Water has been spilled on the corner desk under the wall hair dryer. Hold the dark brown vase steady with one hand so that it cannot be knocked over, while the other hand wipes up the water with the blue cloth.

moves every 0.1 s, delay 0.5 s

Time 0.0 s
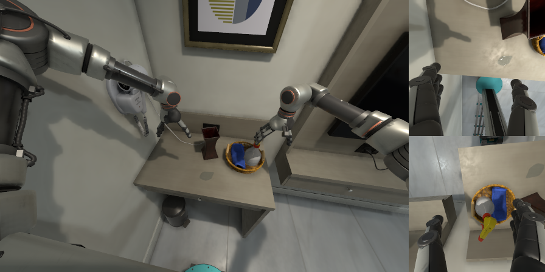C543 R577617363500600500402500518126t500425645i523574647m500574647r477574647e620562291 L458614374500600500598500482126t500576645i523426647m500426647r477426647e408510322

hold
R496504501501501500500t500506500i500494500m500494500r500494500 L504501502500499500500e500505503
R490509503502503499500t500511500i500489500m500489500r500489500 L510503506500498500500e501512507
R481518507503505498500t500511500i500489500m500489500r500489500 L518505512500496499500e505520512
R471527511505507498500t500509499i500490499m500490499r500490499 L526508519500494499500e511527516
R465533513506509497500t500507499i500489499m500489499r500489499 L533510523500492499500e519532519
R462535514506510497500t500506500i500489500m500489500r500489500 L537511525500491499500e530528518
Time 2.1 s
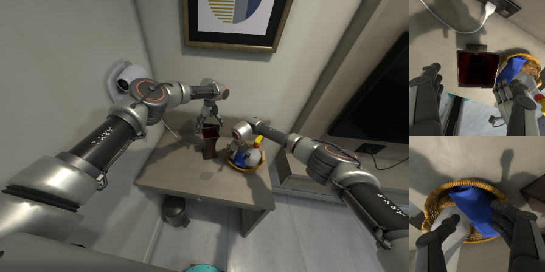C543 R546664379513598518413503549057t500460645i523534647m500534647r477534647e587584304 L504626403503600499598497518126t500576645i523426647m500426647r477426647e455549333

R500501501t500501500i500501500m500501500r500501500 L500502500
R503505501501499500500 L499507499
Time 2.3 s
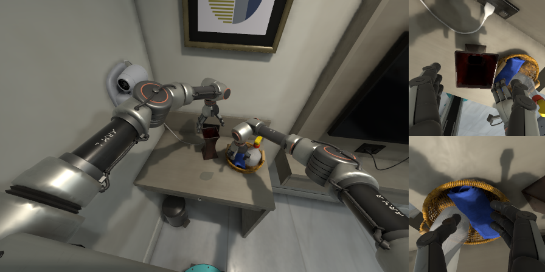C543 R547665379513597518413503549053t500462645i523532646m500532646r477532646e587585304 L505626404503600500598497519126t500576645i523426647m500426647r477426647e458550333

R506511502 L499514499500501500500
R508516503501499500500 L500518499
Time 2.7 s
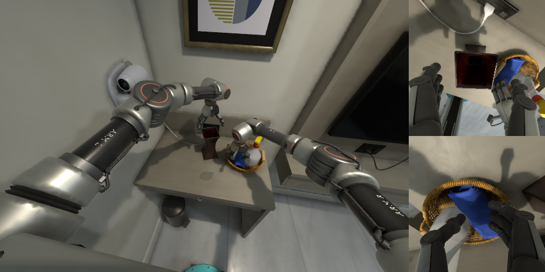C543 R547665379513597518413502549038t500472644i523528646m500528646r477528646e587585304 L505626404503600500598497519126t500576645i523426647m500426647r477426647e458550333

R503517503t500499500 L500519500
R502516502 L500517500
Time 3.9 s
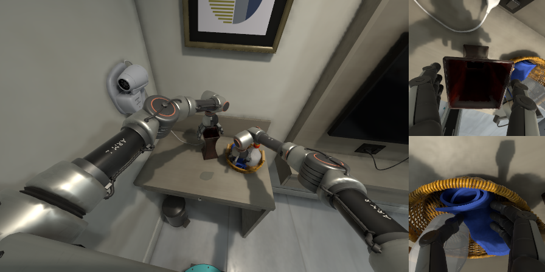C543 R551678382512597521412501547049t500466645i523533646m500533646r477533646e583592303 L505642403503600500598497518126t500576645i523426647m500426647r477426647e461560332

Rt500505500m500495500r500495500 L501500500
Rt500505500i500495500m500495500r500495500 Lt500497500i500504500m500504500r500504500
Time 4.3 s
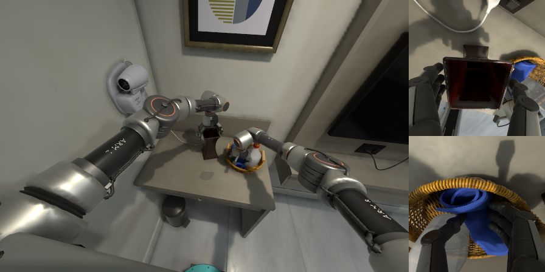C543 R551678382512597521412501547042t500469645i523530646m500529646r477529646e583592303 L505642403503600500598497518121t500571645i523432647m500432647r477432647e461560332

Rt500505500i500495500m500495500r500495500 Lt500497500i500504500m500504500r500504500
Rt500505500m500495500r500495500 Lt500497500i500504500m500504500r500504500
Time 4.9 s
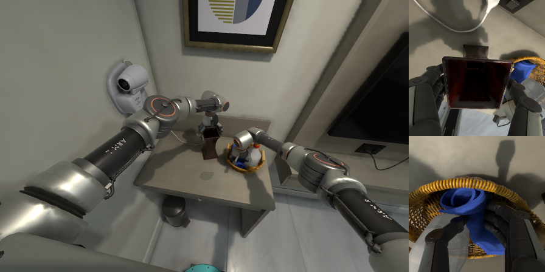C543 R551678382512597521412501547027t500477645i523523646m500522647r477520646e583592303 L505642403503600500598497518108t500565645i523439647m500439647r477439647e461560332

Rt500506500i500495500m500494500r500495500 Li500504500m500504500r500504500
Rt500507499i500495500m500493499r500494500 Lt500496499i500504500m500504500r500504500
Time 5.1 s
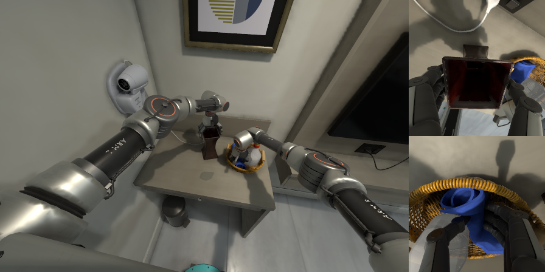C543 R551678382512597521412501547023t500479645i523521646m500519647r477518647e583592303 L505642403503600500598497518104t500563646i523442647m500442647r477442647e461560332

Rt500503499i500495500m500492499r500494500 Lt500501499i500505500m500505500r500505500
Ri500494500m500492499r500493500 Li500505500m500505500r500505500
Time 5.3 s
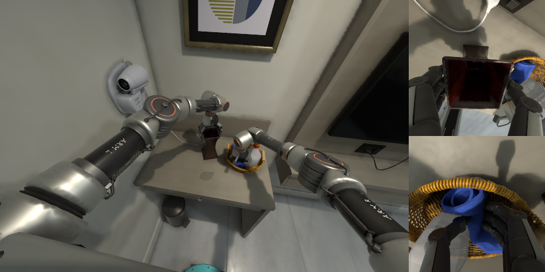C543 R551678382512597521412501547019t500481645i523519646m500518647r477515647e583592303 L505642403503600500598497518100t500561646i523444647m500444647r477444647e461560332

Ri500494500m500497499r500493499 Lt500499500i500499500m500499500r500499500
Ri500493500r500492499 Lt500493501i500501500m500501500r500501500
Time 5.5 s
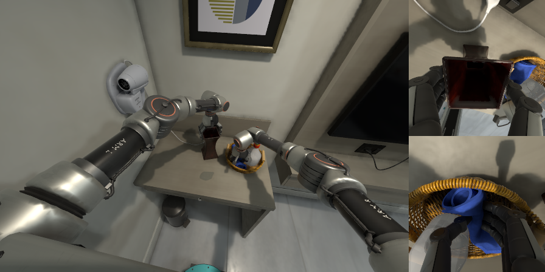C543 R551678382512597521412501547016t500482646i523517647m500516647r477513647e583592303 L505642403503600500598497518095t500559646i523446647m500446647r477446647e461560332

Ri500493499r500493499 Lt500487501i500502500m500502500r500502500
Ri500492499r500494499 Lt500486501i500505500m500505500r500505500
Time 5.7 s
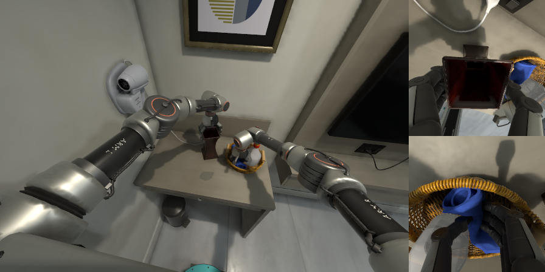C543 R551678382512597521412501547014t500483646i523516647m500515648r477511647e583592303 L505642403503600500598497518092t500558645i523448647m500448647r477448647e461560332

Ri500491499 Lt500488501i500506500m500506500r500506500
Lt500490501m500507500r500507500
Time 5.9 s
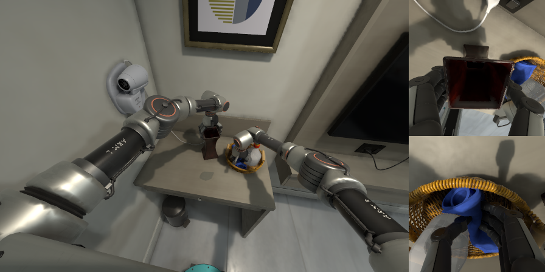C543 R551678382512597521412501547013t500482646i523514647m500513648r477508648e583592303 L505642403503600500598497518093t500560645i523450647m500450647r477450647e462560332

Rt500507498i500496498m500496499r500495498
Rt500511496i500495497m500494498r500493497
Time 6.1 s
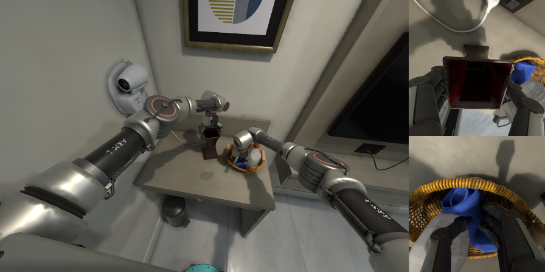C543 R551678382512597521412501547014t500482646i523512648m500513648r477506648e583592303 L505642403503600500598497518092t500559645i523449647m500449647r477449647e462560332

Rt500515494i500493496m500492497r500491496
R500500500
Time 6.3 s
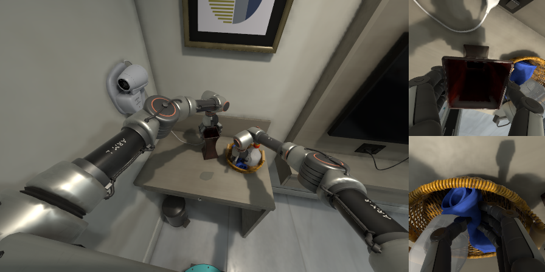C543 R551678382512597521412501547014t500481646i523510648m500513647r477504648e583592303 L505642403503600500598497518089t500556645i523449647m500449647r477449647e462560332

R499493498r500493497
R498484496
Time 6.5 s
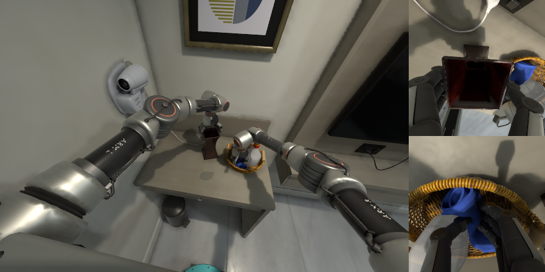C543 R551678382512597521412501547014t500481646i523508649m500513647r477504648e583592303 L505642403503600500598497518089t500556645i523449647m500449647r477449646e462560332

R497474495
R493468493
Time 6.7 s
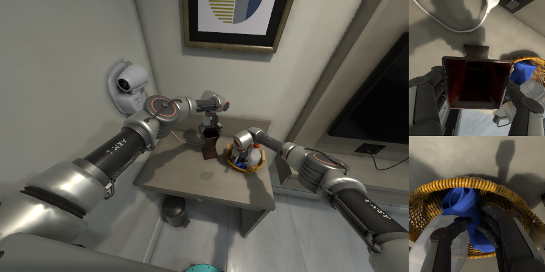C543 R551678382512597521412501547012t500482646i523508648m500512647r477502648e583592303 L505642403503600500598497518089t500557645i523450647m500450646r477449646e462560332

R486467490499500502500
R478468488498500503500
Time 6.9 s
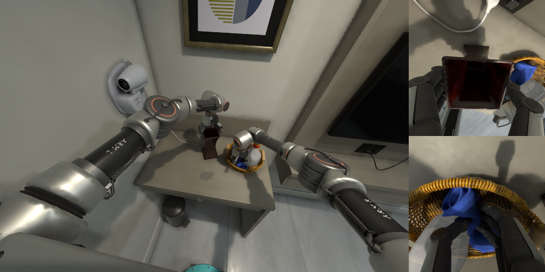C543 R551678382512597521412501547011t500483646i523508647m500512647r477501647e583591303 L505642403503600500598497518089t500557645i523450647m500450646r477450646e461560332

R468473486496500504500
R459479485495500505500
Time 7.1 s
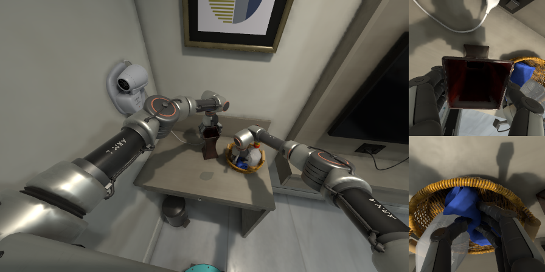C543 R550674381513597521412501547011t500483646i523507647m500512647r477500647e585590303 L505642403503600500598497518089t500557645i523450647m500450646r477450646e461560331

R456484484495500505500
R455486484495499506500
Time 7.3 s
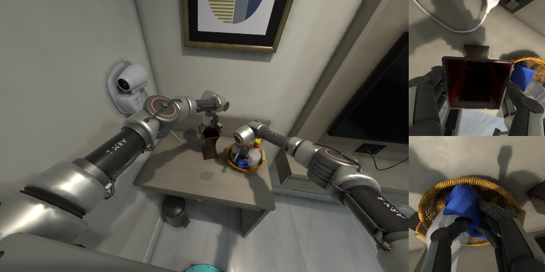C543 R548666379512597521412501547011t500483646i523507647m500512647r477500647e589587303 L505642403503600500598497518089t500557645i523450646m500450646r477450646e461560332

R454491483495499506500
R453498483495500506500
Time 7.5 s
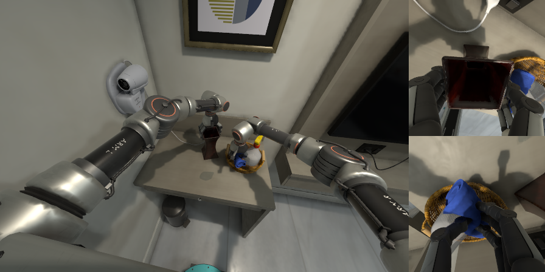C543 R543660376509598519412499547011t500483645i523507647m500512647r477500647e590584303 L505642403503600500598497518089t500557645i523450647m500450646r477450646e461560332

R453505483495500507500
R454510483495500507500
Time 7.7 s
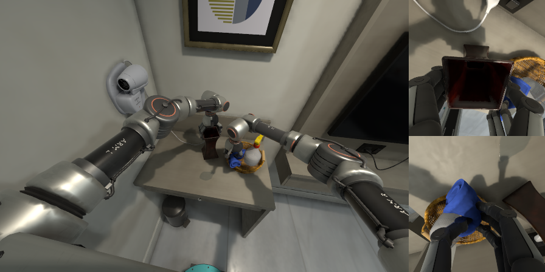C543 R534656373506599516412498547011t500484645i523507647m500512647r477500647e588583305 L505642403503600500598497518089t500557645i523450647m500450646r477450646e461560332

R457514484495500506500
R461519486496500505500
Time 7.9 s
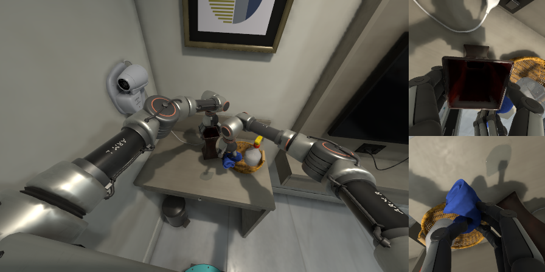C543 R524653369501599512411495546011t500484645i523507647m500512647r477500647e584582306 L505642403503600500598497518089t500557645i523450647m500450646r477450646e462560332

R467524488
R474527490
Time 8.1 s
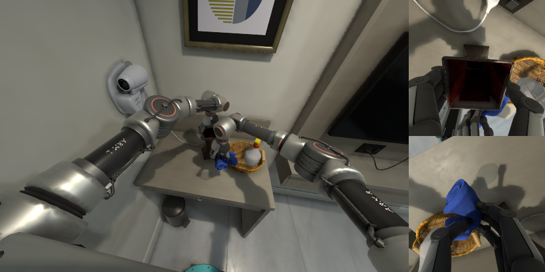C543 R513653365497600509412493547011t500484645i523507647m500512647r477500647e579583307 L505642403503600500598497518089t500557645i523450647m500450646r477450646e461560332

R482522493
R488515495
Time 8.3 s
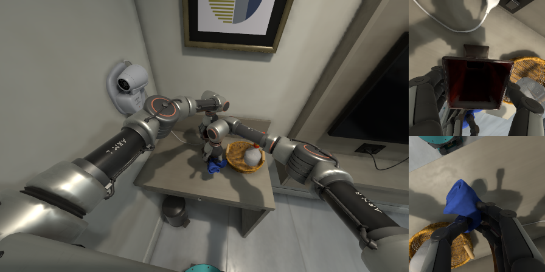C543 R503655362492600505412490547011t500484645i523507647m500512647r477500647e574586307 L505642403503600500598497518089t500557645i523450647m500450646r477450646e462560332

R494508497
hold
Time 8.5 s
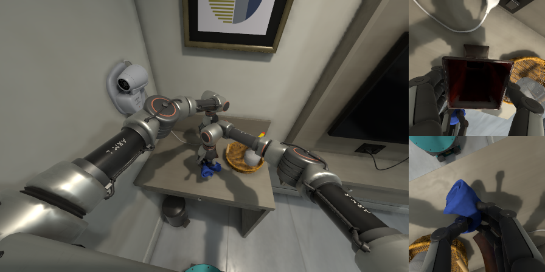C543 R495660359489599502413489547011t500484645i523507647m500512647r477500647e567589307 L505642403503600500598497518089t500557645i523450647m500450646r477450646e462560332

hold
R500501500
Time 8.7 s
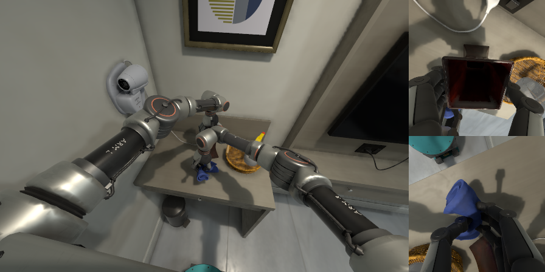C543 R490666357489599502412489547011t500484645i523507647m500512647r477500647e562592306 L505642403503600500598497518089t500557645i523450647m500450646r477450646e462560332

R500508500t500516493i500492496m500490496r500493496
R500517500t500519492i500491496m500489496r500492496
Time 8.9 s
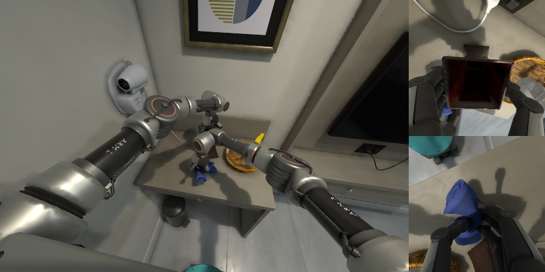C543 R488669356489599502412489547011t500484645i523507647m500512647r477500647e559594305 L505642403503600500598497518089t500557645i523450646m500450646r477450646e462560332

R500525500
R501528501
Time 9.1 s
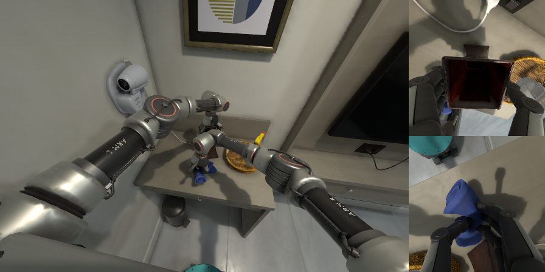C543 R487669356488599502413489547011t500484645i523507647m500512647r477500647e558594305 L505642403503600500598497518089t500557645i523450646m500450646r477450646e461560332

R507522503
R514514506
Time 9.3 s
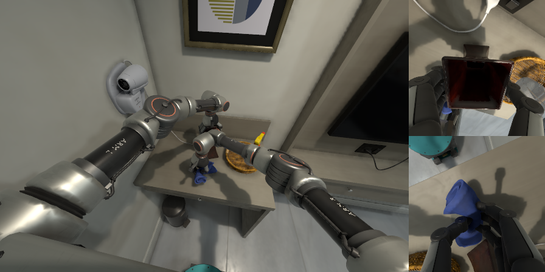C543 R487670356488599502413489547011t500484645i523507647m500512647r477499646e558594305 L505642403503600500598497518089t500557645i523450646m500450646r477450646e461560332

R526509504500500500500
R536508500
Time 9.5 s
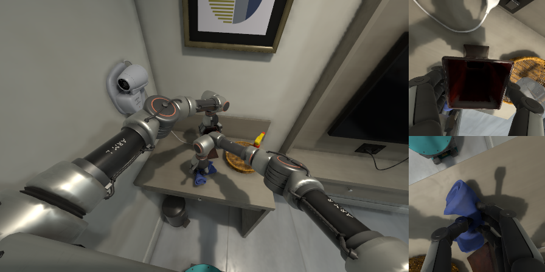C543 R487674356488599502413489547010t500485645i523506647m500512647r477499646e557596304 L505642403503600500598497518089t500557645i523450646m500450646r477450646e461560332

R541508494
R539508487
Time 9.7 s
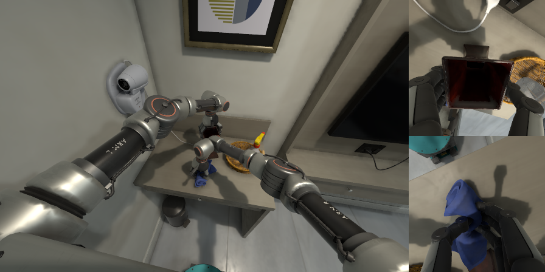C543 R488680356488599502412489547009t500485645i523506647m500512647r477498646e555598303 L505642403503600500598497518089t500557645i523450646m500450646r477450646e462560332

R528508478
R513507473
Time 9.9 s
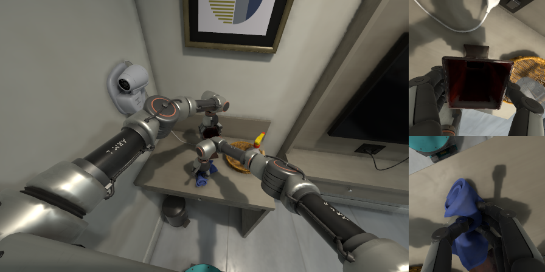C543 R491681358488599503412488547009t500486645i523506647m500513647r477499646e556599303 L505642403503600500598497518089t500557645i523450647m500450646r477450646e462561332

R492507477
R474507486
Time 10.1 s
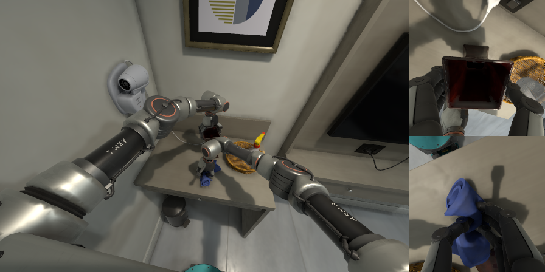C543 R498681358487599503412487547009t500486645i523506647m500513647r477499646e562600303 L505642403503600500598497518089t500557645i523450646m500450646r477450646e462561332

R463506495
R461505503
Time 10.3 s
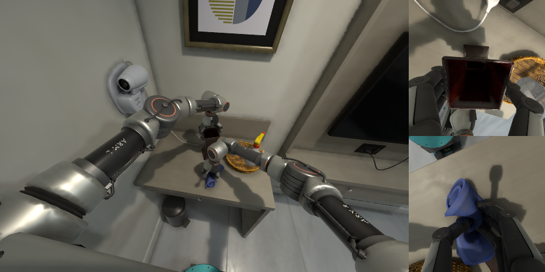C543 R504681354487599504412487547009t500487645i523507647m500513647r477500646e571600301 L505642403503600500598497518089t500557645i523450647m500450646r477450646e462561332

R465505513
R474505520
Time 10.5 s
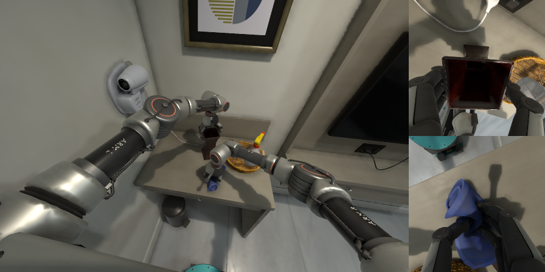C543 R506681349488599504413487547009t500486645i523506647m500513647r477499646e577601300 L505642403503600500598497518089t500557645i523450647m500450646r477450646e461560332

R497505519
R520505514
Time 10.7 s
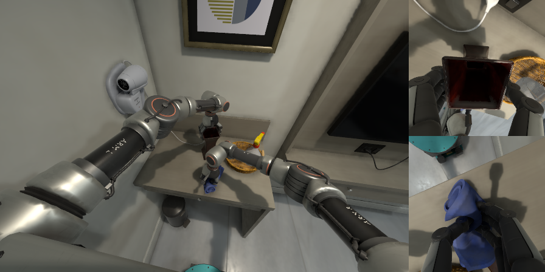C543 R499681347488599503413488547009t500486645i523506646m500512647r477498645e574602300 L505642403503600500598497518089t500557645i523450647m500450646r477450646e461561332

R536506506
R540506497
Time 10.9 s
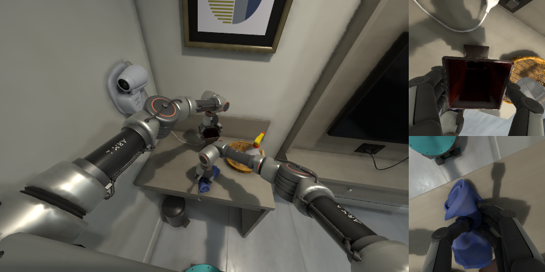C543 R492681349489599502412489547009t500485645i523506646m500512647r477497645e566602301 L505642403503600500598497518089t500557645i523450647m500450646r477450646e461561332

R538506486
R531506479
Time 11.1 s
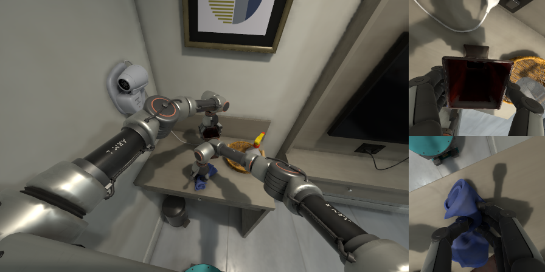C543 R488681353488599502412489547009t500485645i523506646m500512647r477497645e558601302 L505642403503600500598497518089t500557645i523450647m500450646r477450646e462561332

R510506476
R489506477
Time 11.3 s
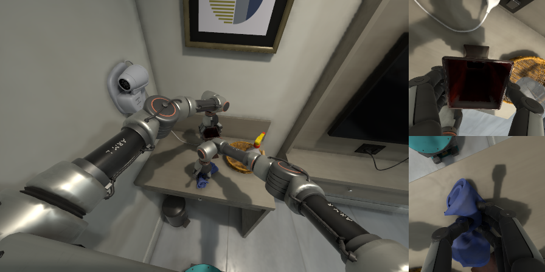C543 R493681355488599502412488547009t500486645i523506647m500513647r477498646e560600302 L506642403504600500598496518089t500557645i523450647m500450646r477450646e462561332

R473506484
R464506494
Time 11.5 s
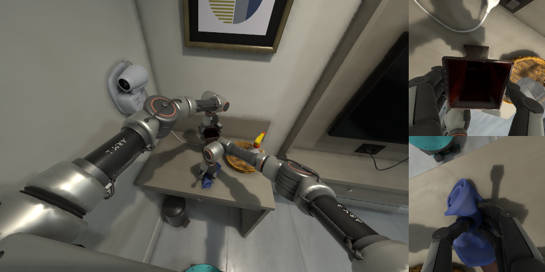C543 R500681354487599503413488547009t500486645i523506647m500513647r477498646e567601302 L505642403503600500598497518089t500557645i523450647m500450646r477450646e461560332

R461505504
R464505511
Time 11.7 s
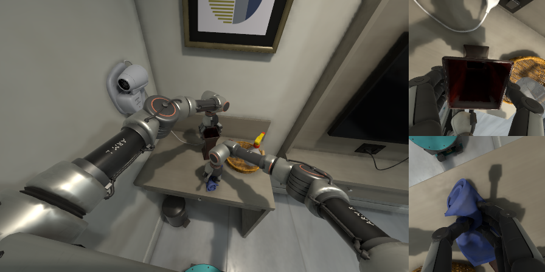C543 R505681349487599503413487547009t500486645i523506647m500513647r477498646e576601300 L505642403503600500598497518089t500557645i523450647m500450646r477450646e461560332

R480505518
R498505521
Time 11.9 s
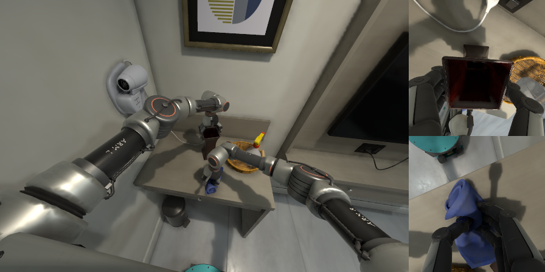C543 R501681345488599503413488547009t500486645i523506647m500513647r477498645e576602299 L505642403503600500598497518089t500557645i523450647m500450646r477450646e461560332

R517505516
R532505506
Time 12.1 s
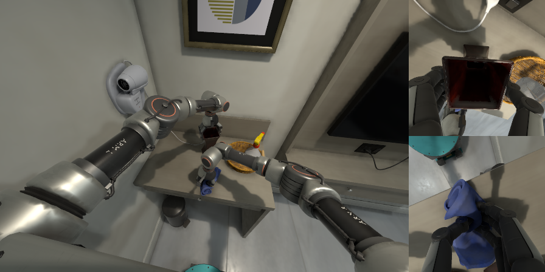C543 R494681345488599503413489547009t500486645i523506646m500512647r477497645e571602300 L505642403503600500598497518089t500557645i523450647m500450646r477450646e461561332

R539506496
R538506487
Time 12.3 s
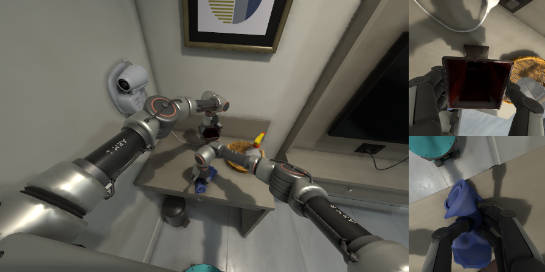C543 R488681348488599502412489547009t500486645i523506646m500512647r477497645e562602301 L505642403503600500598497518089t500557645i523450647m500450646r477450646e461561332

R527506478
R513506473
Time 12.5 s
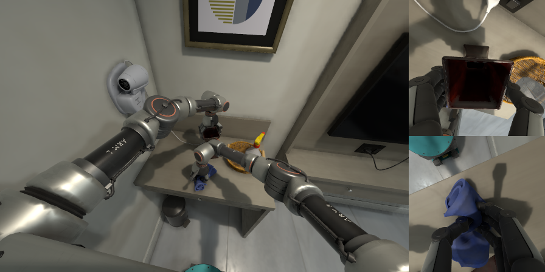C543 R488681352488599502412489547009t500486645i523506646m500512647r477497645e559601302 L505642403503600500598497518089t500557645i523450647m500450646r477450646e462561332

R491506477e502502498
R473506485
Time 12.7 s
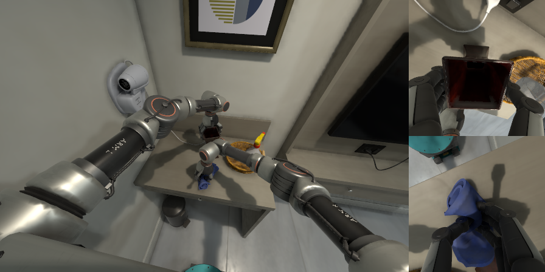C543 R495681352488599503413488547009t500486645i523506647m500513647r477498646e564601302 L505642403504600500598496518089t500557645i523450647m500450646r477450646e462560332

R463505495
R462505504
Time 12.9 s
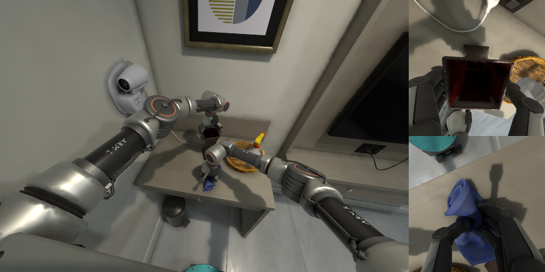C543 R502681349487599503413487547009t500486645i523506647m500513647r477498646e572602300 L505642403503600500598497518089t500557645i523450647m500450646r477450646e461560332

R465505513
R474505519
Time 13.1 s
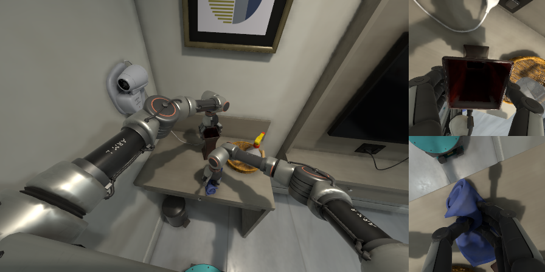C543 R503681344488599503413487547009t500486645i523506647m500513647r477498646e578602299 L505642403503600500598497518089t500557645i523450647m500450646r477450646e461560332

R497505519
R520505515
